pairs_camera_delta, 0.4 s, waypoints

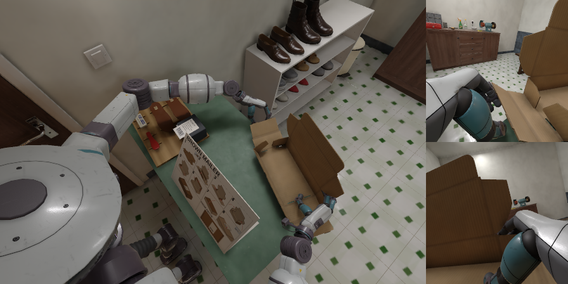R 431 229 876, 18 -46 87, 87 -34 -36, 70, tips 24 13 150, 30 102 155, 6 104 154. L 256 -98 1075, 26 90 35, -96 28 0, 32, tips 21 -32 153, 30 -85 155, 6 -84 154. Base. Camera 1735, -7 -50 -86

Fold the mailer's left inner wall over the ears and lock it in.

R: position x=+3 y=+6 z=+11 rotation rx=-1.9 ry=+2.1 rz=-1.9 grip=+9 thumb thumb_x=-29 thumb_y=-9 thumb_z=-5 index index_x=+2 index_y=+0 index_z=+0 middle middle_x=+0 middle_y=+0 middle_z=+0 | L: position x=-15 y=+22 z=-56 rotation rx=+6.0 ry=+1.2 rz=-0.5 grip=+14 thumb thumb_x=+0 thumb_y=+8 thumb_z=+0 index index_x=+0 index_y=-9 index_z=-1 middle middle_x=+0 middle_y=-8 middle_z=+0 | base forward=+0 left=+0 turn_left=+0.0
